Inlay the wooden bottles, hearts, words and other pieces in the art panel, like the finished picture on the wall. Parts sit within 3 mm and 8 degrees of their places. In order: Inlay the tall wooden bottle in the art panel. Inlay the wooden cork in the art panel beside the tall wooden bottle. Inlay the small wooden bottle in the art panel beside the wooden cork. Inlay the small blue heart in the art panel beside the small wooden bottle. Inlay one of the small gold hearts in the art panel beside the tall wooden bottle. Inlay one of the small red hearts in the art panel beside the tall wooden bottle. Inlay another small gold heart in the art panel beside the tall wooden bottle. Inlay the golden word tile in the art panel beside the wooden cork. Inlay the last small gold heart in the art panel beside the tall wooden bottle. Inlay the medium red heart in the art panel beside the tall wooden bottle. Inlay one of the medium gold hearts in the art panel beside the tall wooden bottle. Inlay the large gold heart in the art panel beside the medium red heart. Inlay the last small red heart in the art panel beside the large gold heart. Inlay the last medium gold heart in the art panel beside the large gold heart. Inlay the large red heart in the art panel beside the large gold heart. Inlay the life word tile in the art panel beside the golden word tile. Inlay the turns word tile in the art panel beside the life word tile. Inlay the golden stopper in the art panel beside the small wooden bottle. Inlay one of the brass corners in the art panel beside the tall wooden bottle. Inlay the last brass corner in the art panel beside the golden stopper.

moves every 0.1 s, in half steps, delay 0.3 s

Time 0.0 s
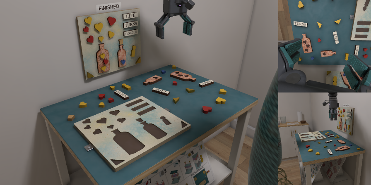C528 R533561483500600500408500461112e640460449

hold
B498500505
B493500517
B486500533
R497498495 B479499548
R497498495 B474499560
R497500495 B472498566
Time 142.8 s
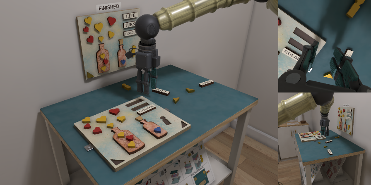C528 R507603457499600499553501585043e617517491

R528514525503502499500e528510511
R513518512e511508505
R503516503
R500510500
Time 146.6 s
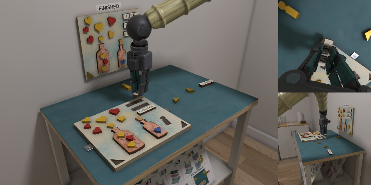C528 R498602449500600500581500441020e606499474

R497516497
R498512499
hold
hold
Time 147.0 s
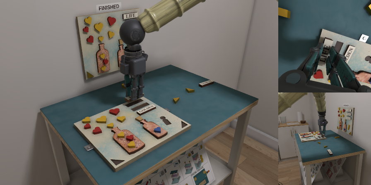C528 R493605444500600500563500423020e599497469

R501500498
hold
hold
hold
R500506500
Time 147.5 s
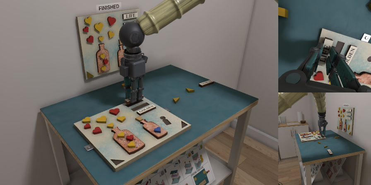C528 R492607444500600500563500422020e598498469

R500510500500502500500
R500512500
R500512500
R501512498
R501512498e498510508
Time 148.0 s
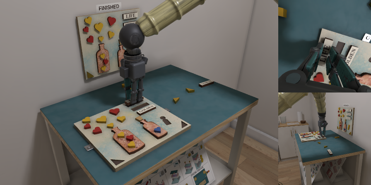C528 R492609444500600500562500422020e598498469

Re500508506
hold
hold
hold
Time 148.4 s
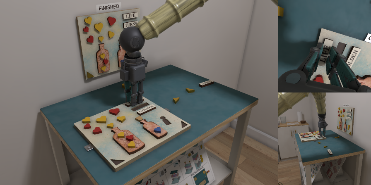C528 R493611444500600500562500422020e597499469

R500502500500500500510
hold
hold
hold
R499494502
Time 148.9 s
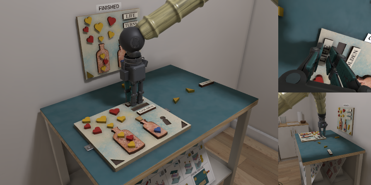C528 R493611444500600500562500422022e597499469

R499484502
R502476501500498500500
R504472501500494500500
R516476509500486500540
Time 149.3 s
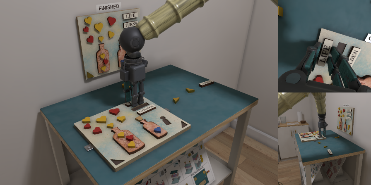C528 R493611444500600500562500422030e597499470

R538482520500472500540
R559486531500462500540e565506541
R575490542500460500540e581510550
R584496547500460500500e590510549
